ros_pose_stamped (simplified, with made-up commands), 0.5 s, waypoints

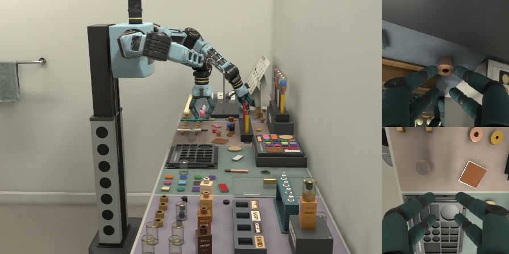R 361 -220 951, 0 0 -100, 100 1 0, 28, tips 19 -22 131, 19 22 131, -19 22 131, -19 -22 131. L 592 349 856, 47 17 -87, -34 94 0, 22, tips 19 19 131, 19 -19 131, -19 -16 129, -19 14 129. Base. Camera 450 -2092 1424, -7 96 -27, 100 7 -2
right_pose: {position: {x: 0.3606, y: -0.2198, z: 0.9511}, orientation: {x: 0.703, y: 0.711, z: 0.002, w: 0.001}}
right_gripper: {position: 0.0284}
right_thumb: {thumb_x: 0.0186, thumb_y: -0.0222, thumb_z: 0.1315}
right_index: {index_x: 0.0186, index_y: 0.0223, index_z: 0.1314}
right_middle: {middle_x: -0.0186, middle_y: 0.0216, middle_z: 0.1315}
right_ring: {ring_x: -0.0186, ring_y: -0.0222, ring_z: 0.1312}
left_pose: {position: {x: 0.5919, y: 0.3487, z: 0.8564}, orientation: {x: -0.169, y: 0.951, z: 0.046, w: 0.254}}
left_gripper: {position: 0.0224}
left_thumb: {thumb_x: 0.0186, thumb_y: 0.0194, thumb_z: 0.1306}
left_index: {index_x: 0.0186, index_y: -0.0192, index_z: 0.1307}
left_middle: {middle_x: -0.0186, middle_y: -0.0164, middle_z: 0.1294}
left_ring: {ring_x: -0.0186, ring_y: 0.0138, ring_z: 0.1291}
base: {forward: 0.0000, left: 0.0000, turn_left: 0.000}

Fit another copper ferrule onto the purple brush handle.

right_pose: {position: {x: 0.3604, y: -0.2195, z: 0.9513}, orientation: {x: 0.703, y: 0.711, z: 0.002, w: 0.001}}
right_gripper: {position: 0.0283}
right_index: {index_x: 0.0186, index_y: 0.0223, index_z: 0.1313}
right_middle: {middle_x: -0.0186, middle_y: 0.0217, middle_z: 0.1314}
right_ring: {ring_x: -0.0186, ring_y: -0.0223, ring_z: 0.1312}
left_pose: {position: {x: 0.5704, y: 0.3309, z: 0.9463}, orientation: {x: -0.079, y: 0.970, z: -0.009, w: 0.228}}
left_gripper: {position: 0.0083}
left_thumb: {thumb_x: 0.0186, thumb_y: 0.0174, thumb_z: 0.1306}
left_index: {index_x: 0.0186, index_y: -0.0175, index_z: 0.1299}
left_middle: {middle_x: -0.0186, middle_y: -0.0195, middle_z: 0.1302}
left_ring: {ring_x: -0.0186, ring_y: 0.0183, ring_z: 0.1299}
